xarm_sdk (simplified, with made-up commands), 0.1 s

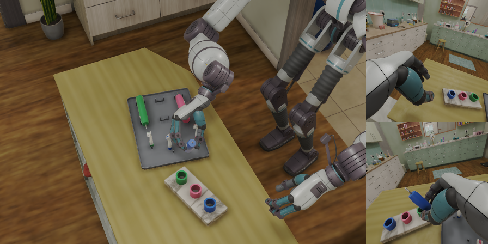R 864 230 142, 35 60 -72, 89 -46 5, 23, tips 22 35 153, 30 78 154, 6 79 155. L 809 586 232, 27 -61 -74, -92 -39 -1, 39, tips 21 -28 153, 30 -87 154, 6 -87 154. Camera 1483 1081 1537, -36 -52 -77, -81 58 -1
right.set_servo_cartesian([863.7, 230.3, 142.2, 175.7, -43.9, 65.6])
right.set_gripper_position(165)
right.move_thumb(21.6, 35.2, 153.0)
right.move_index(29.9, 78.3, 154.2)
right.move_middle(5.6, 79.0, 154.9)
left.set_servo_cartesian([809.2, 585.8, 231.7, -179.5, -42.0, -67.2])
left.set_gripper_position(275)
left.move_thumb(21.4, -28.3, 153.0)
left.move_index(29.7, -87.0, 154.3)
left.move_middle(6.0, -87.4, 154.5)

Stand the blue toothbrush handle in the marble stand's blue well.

right.set_servo_cartesian([876.1, 281.6, 148.4, 176.5, -54.6, 65.0])
right.set_gripper_position(58)
right.move_thumb(22.5, 49.2, 149.2)
right.move_index(29.6, 69.6, 151.5)
right.move_middle(6.2, 71.8, 152.3)
left.set_servo_cartesian([809.1, 586.0, 231.8, -179.5, -42.1, -67.2])
left.set_gripper_position(276)
left.move_thumb(21.2, -28.0, 153.4)
left.move_index(29.7, -87.1, 154.3)
left.move_middle(6.0, -88.1, 154.5)
